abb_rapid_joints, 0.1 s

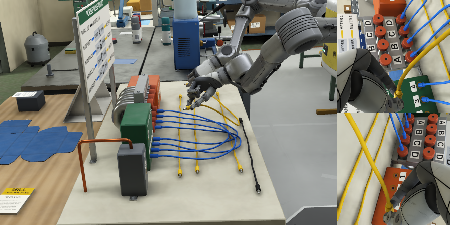R joints 79 69 -121 109 -22 -41 66, 681 -305 93, 67 -43 -61, 53 85 -2, 1, tips 16 37 134, 17 61 135, 7 49 67, -11 47 60. L joints 90 62 -117 120 2 -55 55, 685 200 175, 64 45 -62, -57 82 1, 0, tips 17 -39 134, 17 -63 135, 7 -49 68, -11 -47 60. Torso joints 766. Base. Camera 703 1628 724, 4 -93 -37, -100 -2 -5
T_ROB_R: MoveAbsJ [79.2,69.4,-120.6,109.3,-22.1,-40.7,65.7], vmax, fine, tool0;
T_ROB_R: g_MoveTo 1.2;
T_ROB_R: Set_thumb [16.4,37.4,133.6];
T_ROB_R: Set_index [17.3,60.9,135.3];
T_ROB_R: Set_middle [6.8,48.6,67.3];
T_ROB_R: Set_ring [-10.9,46.8,60.4];
T_ROB_L: MoveAbsJ [90.4,61.9,-117.2,120.4,2.2,-54.5,55.0], vmax, fine, tool0;
T_ROB_L: g_MoveTo 0.2;
T_ROB_L: Set_thumb [16.7,-39.4,134.2];
T_ROB_L: Set_index [17.1,-63.1,134.9];
T_ROB_L: Set_middle [6.9,-48.6,67.6];
T_ROB_L: Set_ring [-11.5,-47.1,59.9];
Set_torso [765.6];
Set_base [0.0,0.0,0.0];

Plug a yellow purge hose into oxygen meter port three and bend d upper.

T_ROB_R: MoveAbsJ [77.7,70.0,-117.5,104.2,-28.3,-31.6,67.8], vmax, fine, tool0;
T_ROB_R: g_MoveTo 0.4;
T_ROB_R: Set_thumb [20.3,66.4,121.4];
T_ROB_R: Set_index [23.2,32.6,120.9];
T_ROB_R: Set_middle [6.8,48.7,67.3];
T_ROB_L: MoveAbsJ [93.1,57.7,-116.5,116.9,4.5,-48.6,52.8], vmax, fine, tool0;
T_ROB_L: g_MoveTo 0.4;
T_ROB_L: Set_thumb [19.7,-69.4,121.1];
T_ROB_L: Set_index [23.0,-34.2,121.0];
T_ROB_L: Set_middle [6.8,-48.7,67.2];
T_ROB_L: Set_ring [-11.5,-46.4,60.2];
Set_base [0.2,0.1,0.0];
